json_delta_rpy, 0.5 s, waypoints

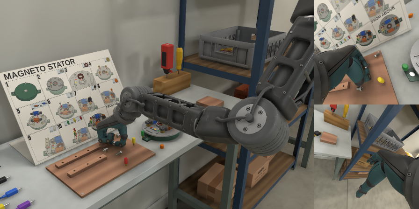R 384 -29 169, 0 0 -100, 100 1 0, 96, tips 15 -12 123, 21 106 124, 4 106 125, -13 107 122. L 341 687 4, 0 0 -100, -70 -71 0, 1, tips 18 -34 107, 19 -56 108, 7 -43 72, -10 -40 63. Base. Camera -501 780 529, 88 -25 -41, -27 -96 1

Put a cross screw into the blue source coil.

{"right": {"position": {"x": -0.2, "y": -0.1, "z": 0.0}}, "left": {"position": {"x": -36.9, "y": -28.0, "z": -1.2}, "rotation": {"roll": 0.2, "pitch": 0.3, "yaw": 2.7}, "grip": 0.00, "thumb": {"thumb_x": 0.2, "thumb_y": -1.4, "thumb_z": -0.9}, "index": {"index_x": 0.0, "index_y": 1.0, "index_z": -0.3}, "middle": {"middle_x": -0.1, "middle_y": 0.1, "middle_z": 0.4}, "ring": {"ring_x": 0.0, "ring_y": 0.0, "ring_z": -0.1}}}
